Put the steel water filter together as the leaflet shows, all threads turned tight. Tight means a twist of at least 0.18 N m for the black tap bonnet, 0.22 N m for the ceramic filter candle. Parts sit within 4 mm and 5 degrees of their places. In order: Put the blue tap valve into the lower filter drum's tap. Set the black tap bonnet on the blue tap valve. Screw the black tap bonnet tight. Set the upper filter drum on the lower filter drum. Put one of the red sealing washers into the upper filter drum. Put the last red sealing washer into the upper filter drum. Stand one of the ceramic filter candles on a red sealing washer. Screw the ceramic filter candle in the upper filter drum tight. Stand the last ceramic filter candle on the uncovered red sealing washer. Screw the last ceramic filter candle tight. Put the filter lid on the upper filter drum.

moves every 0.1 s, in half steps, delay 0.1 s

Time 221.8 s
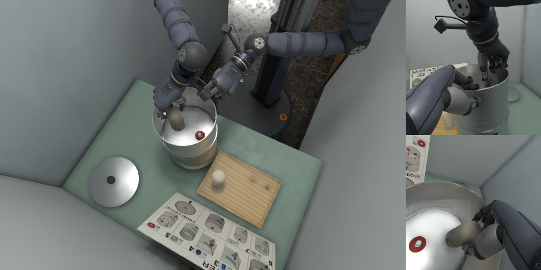C569 R460674337501600499407500462028t515517624i515575625m507545563r490541557l478541551e459624425 L485671353432570480524548585000t516462624i525447626m507447625r490457556l478458551e604657389

R499500498501542502500r500502499
hold
R498500504502502499500
hold
R498500501t502512498i501489498
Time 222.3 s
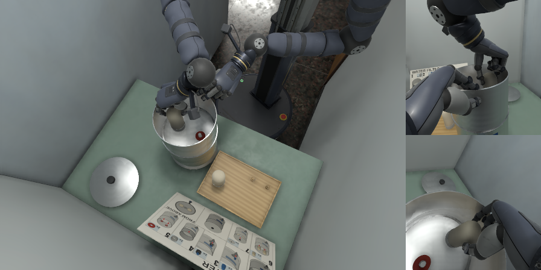C569 R460674337500600499400500501028t515517624i515575625m507545563r490543556l478542551e465619416 L485671352432570480524548585000t516462624i525447626m507447625r490457556l478458551e604657389

R499500498501498502500t499500500i499500500e493490498
R499500498500494500500t499499500i500502500e489488499
R500500500500494500500t499498500i500503500
R501500502500476500500t500498500i501504500
R502500503500444500500t500498500
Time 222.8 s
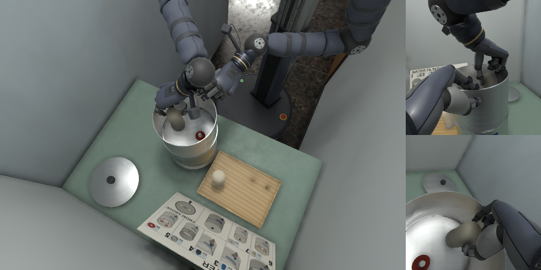C569 R460674337500600500400500498033t514513624i515577625m507545563r490543556l478542551e464617415 L485671352432570480524548585000t516462624i525447626m507447625r490457556l478458551e604657389

R501498504502418499500t500498500i500502500
R500498503502404499500m500499504r500498503l500499501e429482565
R499498498499398498500t501500500i500501500m500498507r500499503l501498505
R498498497499398498500i500501500m500498508r500498506l500499504
R496498495499402498500m500500506r500499504l501498504e453466544
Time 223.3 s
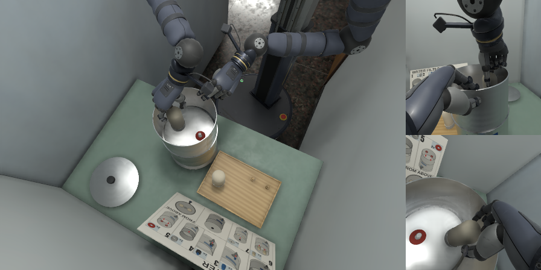C569 R460674337500600500428500431035t514512624i515580625m507544567r490542558l478540553e449615429 L485671352432570480524548585000t516462624i525447626m507447625r490457556l478458551e604657389

R498498494499410498500m500501504l501498503
R499498496499418498500r500500502l501499503
R502498499499426498500
R502498499499432498500r500500502
R504498499499434498500r500500502l500500501
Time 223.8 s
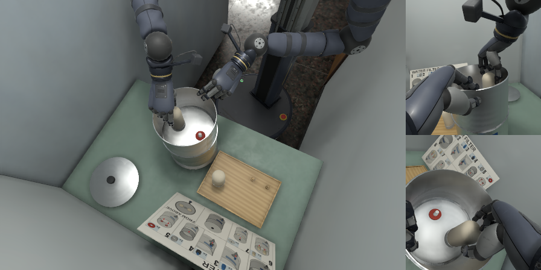C569 R460674337500600501500501400036t515512624i515581625m507544574r490541563l479539558e440606436 L485671353432570480524548585000t516462624i525447626m507447625r490457556l478458551e604657389

R506500501500434500500m500500501l500500501
R506500501500432500500r500500502
R504502502500430500500r500499501
R500502503500428500500
R497502502499438498500
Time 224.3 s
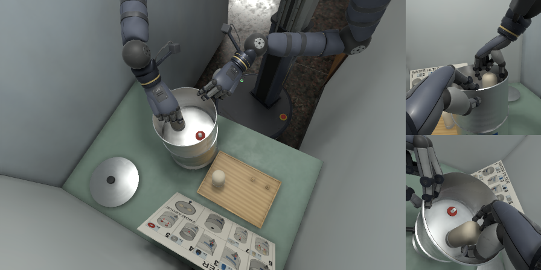C569 R461674337500600501558501419036t515512624i515581625m507544574r490541566l479539559e443608431 L485671353432570480524548585000t516462624i525447626m507447625r490457556l478458551e604657389

R497500500499466498500
hold
hold
hold
hold
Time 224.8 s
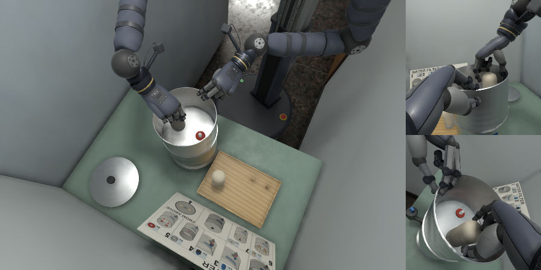C569 R461674337501600500579500438036t515512624i515581625m507544574r490540566l479539559e448609425 L485671353432570480524548585000t516462624i525447626m507447625r490457556l478458551e604657389

R502500499498500501500t500503500i500497500
Rt500505500i500495500
Rt500505500i500495500
R503500500500502500500t500504500i500495500
Ri500497500 Lt504476490i494517492
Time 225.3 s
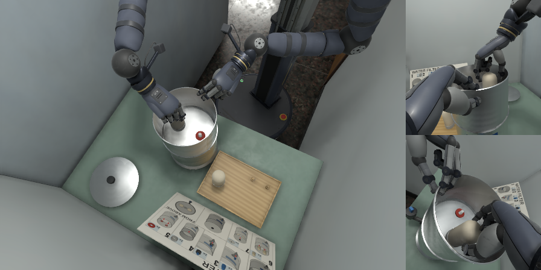C569 R461674337500600499579500438030t515515624i515578625m507544574r490540566l479539559e448609425 L485671353432570480524548585000t516462624i525447626m507447625r490457556l478458551e604657389

R500500500500508500500t501511499i501489499m500500497r500500498l500501499
R502500499501530502500t502520497i502482497r500500497l501500497e480492523
R504500499501554502500t502522496i502480496m500500497l501500497 Li497516494m499506497
R504498499500566500500t503524495i502479495m500500497r500500497l501500497
R502498499499568498500i502479495m500500497r500500497
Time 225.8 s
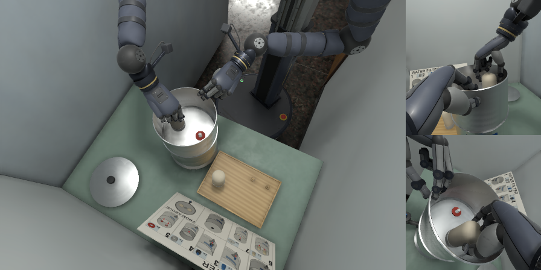C569 R461674337499600500563501423028t514516624i515575625m507544571r491540563l479539557e444607430 L485671353432570480524548584000t515462624i524447626m507447625r490457556l478458551e604657389

R500498497499568498500t504524495m500500497l500500498e483492523 Li493518492
R499498496500568500500m500500497r499500497l500500498e496512518
R498498497500568500500
R496498498498570501500m500500497r500501497l500501498
R496496498498576501500
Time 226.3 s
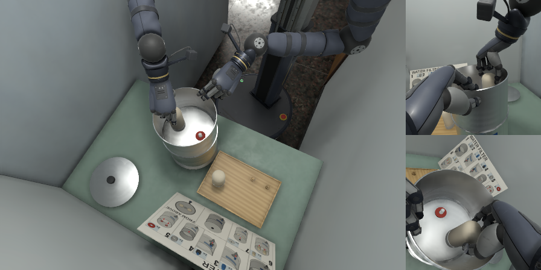C569 R461674336500600501506501400028t514517624i515575625m507544567r490540559l479539553e441608436 L485671353432570480524548585000t515462624i524447626m506447625r490457556l478458551e604657389

R497498500498582501500m500500497 Li496517493
R500498500500588500500m500501498r499501499l500501499
R502500503500596500500e545530457
R502500503500602500500
R502500503500602500500r500502499l500501499
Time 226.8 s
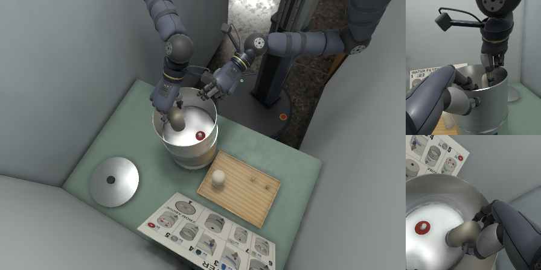C569 R461674337500600500434500425028t515517624i515575625m507545563r490541557l478541551e448616431 L485671353432570480524548584000t515462624i523446626m506447625r490457556l478458551e604657389

R501502502501600502500e568506427
R502502499501596502500e559472419
R499502498501566502500
R499500498503528500500e518482474
R498500501502506499500
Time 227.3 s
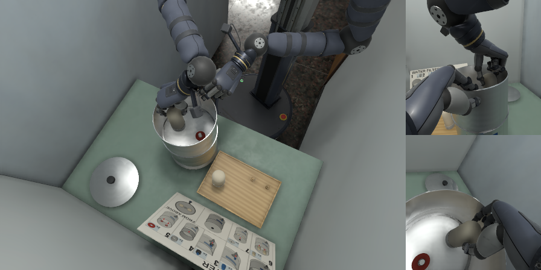C569 R461675337499600499400499498028t514517624i515575625m507545563r490543556l478542551e463616415 L485671352432570480524548584000t515462624i523446626m506447625r490457556l478458551e604657389

hold
Rt502520496i502481496
R499500498500498500500t501508499i501492499
R499500498500496500500t499500500i500501500
R500500500500494500500t500499500i500502500
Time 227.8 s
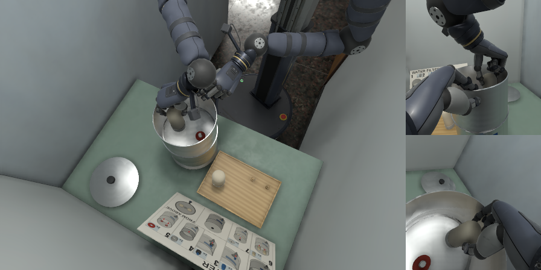C569 R461674337500600500400500500029t515516624i515575625m507545563r490543556l478542551e463615414 L485671353432570480524548584000t515462624i523446626m506447625r490457556l478458551e604657389

R500500500500492500500t500498500i500503500
R501500502500464500500t500497500i500504500
R502500503500428500500t499497500
R501500504500402500500t500498500m500499504r500499502l500499501e426482565
R497498500500392500500i500501500m500498507r500498506l501498505
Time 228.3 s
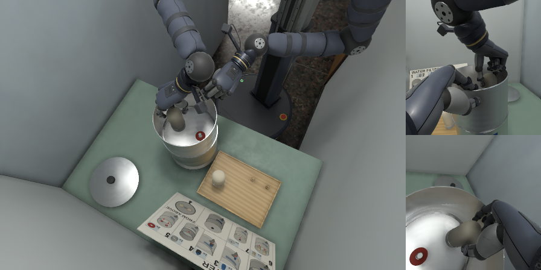C569 R461675337500600500404500472035t515512625i515580625m507545563r490543556l478542551e457615420 L485671353431570480524548584000t515462624i523446626m506447625r490457556l478458551e604657389

R498496497500390500500t500501500m500498507r500499505l500499504e435466563
R498496494500390500500m500500506r500499503l500500504
R498498494500400500500m500501504r500500502l501499504
R499500496500412497500r500500502l501499504
R502500496500422497500m500500502r500500502l501499503e484462502
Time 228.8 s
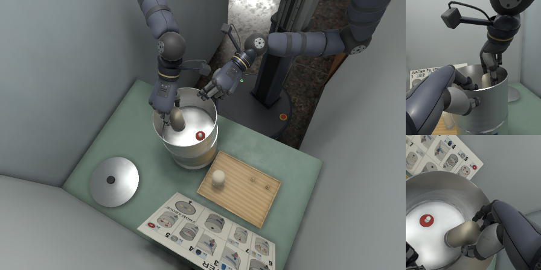C569 R460674336499600500470500405035t515512625i515581625m507543573r490541562l478540556e441606434 L485671353432570479524548584000t515461624i523446626m506447625r490457556l478458551e604657389

R503498498499430498500r500500502
R504498499499436498500r500500502e499480488
R506500501500438500500
R504500502500438500500r500499501
R502504503499434498500r500499501
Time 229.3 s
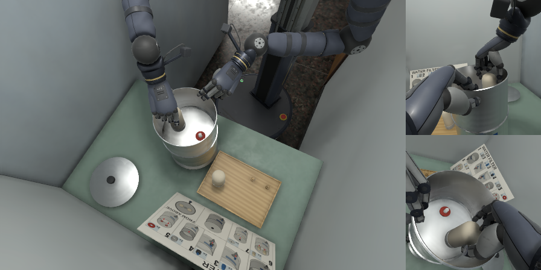C569 R461674336499600500534501406035t515512625i515581625m507543574r490541565l479539559e440600432 L485671353432570479524548584000t515462624i523446626m506447625r490457556l478458551e604657389

R497504502499436498500
R498502501500458500500
hold
hold
Lt504477491i497517493m499505498
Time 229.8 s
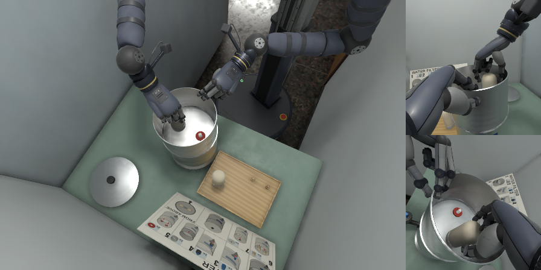C569 R461675337500600500570500428035t515512625i515581625m507543574r490540566l479539559e445606428 L485671353432570480524548584000t515462624i523446626m506447625r490457556l478458551e604657389

hold
hold
R499500498t500505500i500495500 Lt503477490i492517492
R496498498
Ri500495500
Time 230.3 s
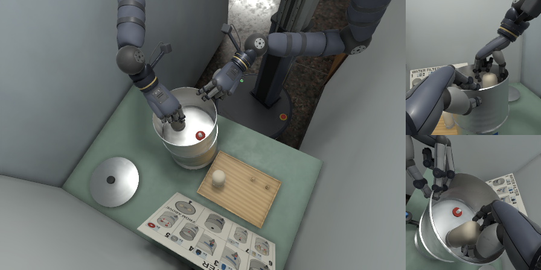C569 R461675337500600500570500428033t515513625i515580625m507543574r490540566l479539559e445606428 L485672352432570480524548585000t517462624i528447626m506447625r490457556l478458551e604657389

R500500500500502500500t500500499i500499500
R502502499500504500500t501508499i501492499m500500499r500500499l500500499
R500500500500508500500t501517497i502484497m500500497r500500497l500500498
R503498500500530500500t501523496i502479496l501500497 Li491518492
R504498499500552500500m500500497r500500497e472474526
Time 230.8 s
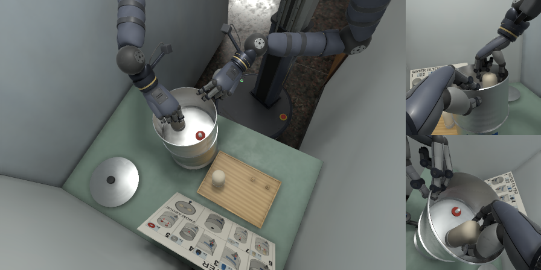C569 R461675336500600500567500426029t515515624i515575625m507543573r490540565l479539558e445606428 L485672352432570480524547585000t517462624i528448626m506447625r490457556l478458551e604657389

R504498499500562500500t503524495i502479495m500500497r500500497l501501497
R502498499500562500500m500500497r500500497 Li495518492m500505497
R498498497499560498500m500500497r500500497l500500498e489478506
R496496495499560498500m500500497r500501497l500500498 Li498517493
R495496496500562500500 Li502516494
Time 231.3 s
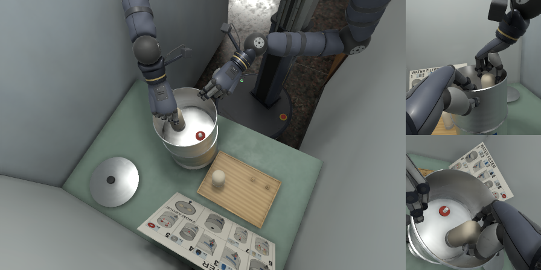C569 R461675336500600500521500402028t514516624i515575625m507544568r490540560l479540554e439599432 L485671353431570480524548584000t513461624i519446626m506447625r490457556l478458551e604657389

R496496498500566500500m500500497r500501498l500501498
R497496500500572500500 Li492518492
R500498503500582500500
R501498504498592501500m500501498r499501499l500501499e533532467
R502500503500598503500 Lt504478491i498517493
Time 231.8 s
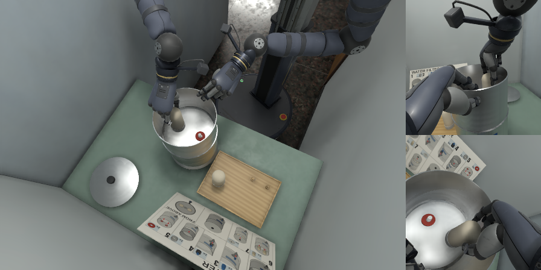C569 R460675336501600500458500409028t515516624i515575625m507544564r491541557l479541552e442604432 L485671352432570480524548584000t514461624i522446626m506447625r490457556l478458551e604657389

R504502502501602502500e556528442
R504502502502604499500r500502499
R504500502500600500500
R500500500501596502500e580510433
R496500498503580500500
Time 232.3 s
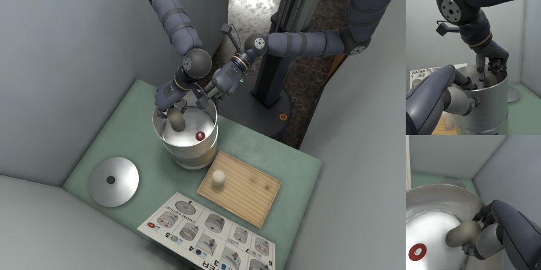C569 R461675337500600499402500479028t515516624i515575625m507545563r490543556l478541551e457612418 L485671352431570480524548584000t514461624i522446626m506447625r490457556l478458551e604657389

R497500500502544499500t503523496
R497500500
hold
Rt505524495
Rt503515498i501488498
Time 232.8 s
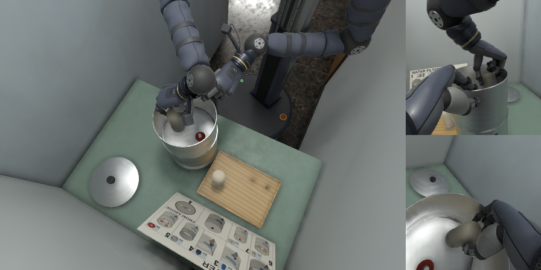C569 R460675337500600500401500516029t514516624i515574625m507545563r490543556l478541551e466612410 L485671352431570479524548584000t514461624i522446626m506446625r490457556l478458551e604657389

R500500500501496502500t500503500i500498500
R500500500501494502500t499499500i500501500
R500500500500494500500t499498500i500502500
R501500502500482500500t500497500i501503500
R504500505500448500500t500497500i500505500m500500502r500499501l500499501
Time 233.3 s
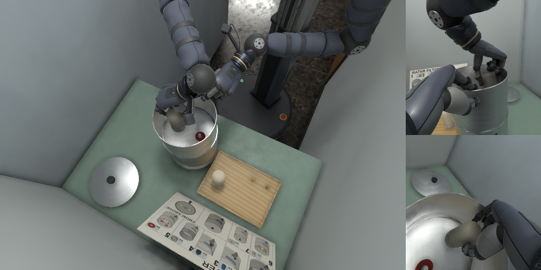C569 R460675337500600500401500512032t514513624i515576625m507545563r490543556l478541551e466612411 L485671352431570480524548584000t514461624i522446626m506446625r490457556l478458551e604657389

R504500505500418500500t501498500i500504500m500499506r500499502l501498503e429490555
R500498503500400500500t501500500r500498506l501498505
R497498500499390498500t501501500m500500506r500499504e423472567
R498498497499386498500m500500506r500497504
R498496494500390500500r500498504l500500502
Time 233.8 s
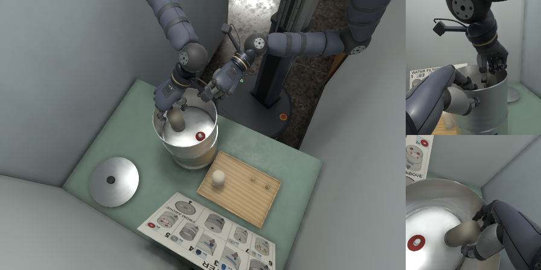C569 R460675337500600500419500442036t514511624i515581625m507544569r490541561l479539556e449609424 L485671352431570479524548584000t514461624i522446626m506446625r490457556l478458551e604657389

R498498494502400499500e461462538
R499498496500410497500l500500502
R501498494499422498500r500501501l500500502
R502498496499432498500r500501501e492464496
R504498499499440498500r500501501
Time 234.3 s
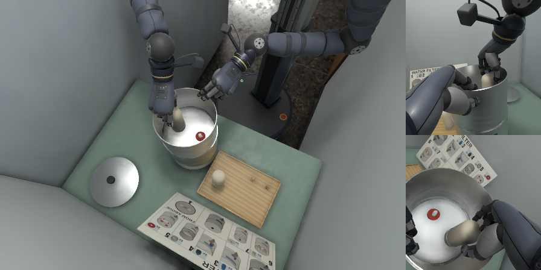C569 R460675336499600501495501400035t515512624i515581625m507544574r490539565l478539558e439600433 L485671352431570479524548584000t514461624i522446626m506446625r490457556l478458551e604657389

R506498501499442498500
R506502501499442498500
R501502502499440498500 Lt505479491m500507496
R498502504500448500500t500501500
R500502503498470501500
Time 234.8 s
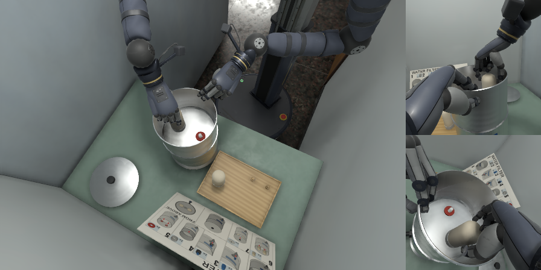C569 R461675336500600500548500412035t515512624i515581625m507544574r490540566l478539559e441602431 L485671352431570479524548584000t514461624i522446626m506446625r490457556l478458551e604657389

hold
R500500500500498500500
hold
hold
R502498499t500505500i500495500
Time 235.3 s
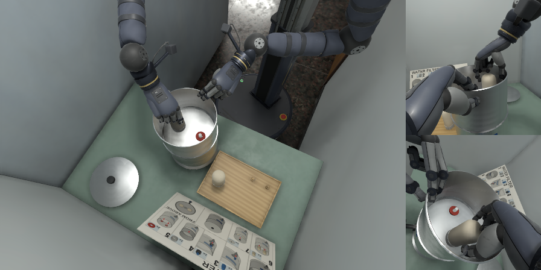C569 R461675336500600500559500419035t515512625i515581625m507544574r490540566l478539559e443604430 L485671352432570479524548584000t514461624i522446626m507447625r490457556l478458551e604657389

hold
R503498500501502502500i500495500
R501500502
R500500500500502500500t501511498i501489498m500500498r500500498l501500499
R500500500500508500500t502519496i502481496m500500497r500500497l501500497
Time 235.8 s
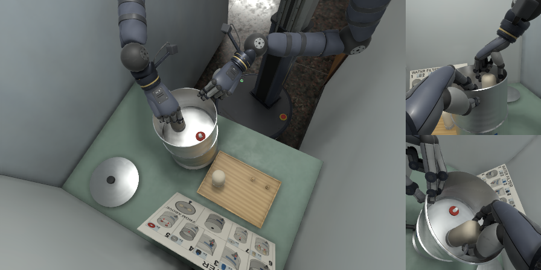C569 R461675336500600500558500419030t514515625i515577626m507544574r490540566l478539559e443604430 L485671352431570479524548584000t514461624i522446626m507447625r490457556l478458551e604657389

R503500500500528500500t502522496i502479496m500500497
R504498499500548500500t503523495i503478495m500500497r500500497l501500497
R504496499500558500500m500500497r500500497
R500496497500560500500m500500497r500500497l500500498e490472503
R499496496500560500500m500500497r500500497l500500498
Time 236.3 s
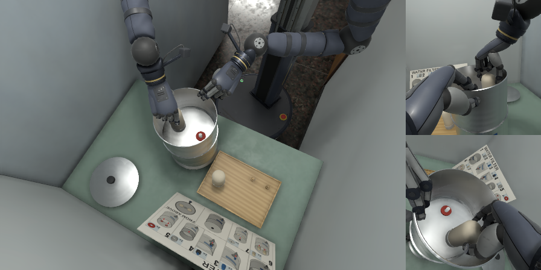C569 R461675336500600501526501403028t514517624i516576625m507544569r490540561l479539555e440599431 L485671353432570480524548584000t514461624i522446626m507447625r490457556l478458551e604657389

R498496497500562500500
R498496497498566501500m500500497r500501497l500501498
R499496498498574501500
R501496502498582501500 Lt505479492m499508496
R502498503500592500500m500501498r499501499l500501499e533530467
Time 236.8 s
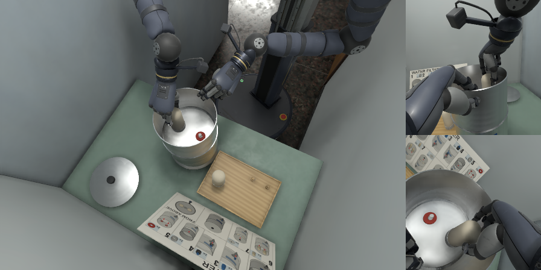C569 R460675336500600500465500406028t515517624i516575625m507544564r491541557l479540552e440601432 L485671353432570479524548584000t514461624i522446626m507447625r490457556l478458551e604657389

R504500502501598502500
R504500502501602502500
R505500504501602502500r500502499l500501499e567526436
R504500505501600502500
R501500502500598500500
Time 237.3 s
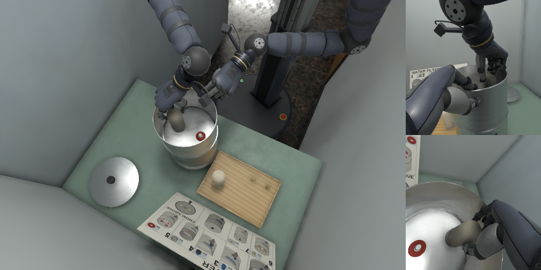C569 R461675337500600499405499470028t515517624i516576625m507545563r490543556l478542551e453609420 L485671352432570479524548584000t514461624i522446626m507447625r490457556l478458551e604657389

R500500500502592499500e582504436
R499500498503572500500
R499500498501538502500t504523495i501479495
hold
Rt506523496
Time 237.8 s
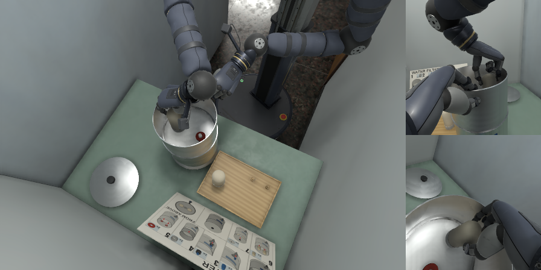C569 R461675336499600500404499529028t513517624i515575625m507545563r490543556l478542551e470611407 L485671352431570479524548584000t514461624i522446626m507447625r490457556l478458551e604657389

hold
R498498501502498499500t503513498i502488498
R500500500502496499500t499501500i500499500 Li498516493m499509495
R500500500502494499500t498499500i500501500
R501500502501494502500t499498500i500503500
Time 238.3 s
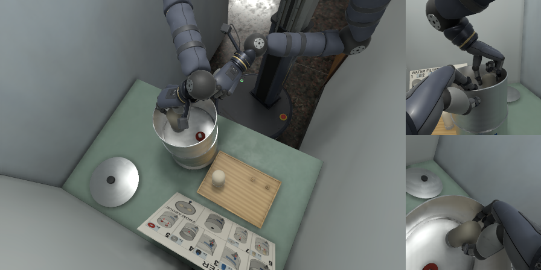C569 R461675336500600500404500528030t515515624i514576625m507545563r490543556l478542551e470611407 L485671352432570479524548584000t514461624i522446626m507447625r490457556l478458551e604657389

R502500503501480502500t499497500i500503500
R504500505500450500500i500504500
R502500506502422499500t500498500m500499503r500498502l500499502
R501500504502402499500i501501500m500499507r500499504l500499503e416484562
R500498500500394497500t501500500m500498507r500497504l501498506
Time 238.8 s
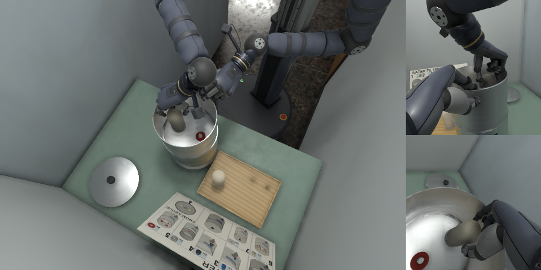C569 R461675337499600501401499484036t514512624i514581625m507544565r490542557l478541552e461611414 L485671352432570479524548584000t514461624i522446626m507447625r490457556l478458551e604657389

R498496497500390497500i501500500m500500506r500499505l500499504e425468566
R496496495499388498500m500500505r500500504l500500503
R498496494499392498500r500500504l500500502e449464552
R498498494499400498500r500500502
R498498494499414498500r500500502l501500501
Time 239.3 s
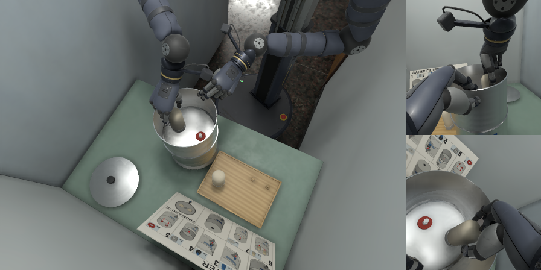C569 R461675336500600501461501408035t515512624i515581625m507543574r490541564l478540558e442603430 L485671353432570479524548584000t514461624i522446626m507447625r490457556l478458551e604657389

R499498496499426498500r500500502l501500501
R503498498499436498500
R504498499500442500500l500499501 Lt504480492i498515494m498510494
R503502500500444500500
R500502503500444500500
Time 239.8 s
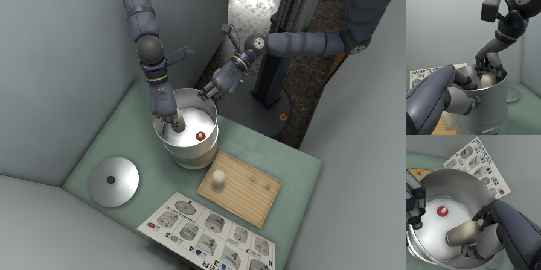C569 R461675336499600501524501403035t515512624i515581625m507543574r490540566l479539559e439597431 L485671352432570479524548584000t514461624i522446626m506447625r490457556l478458551e604657389

R501504504499456498500 Lm500508495
R501502502499478498500
hold
hold
hold
hold
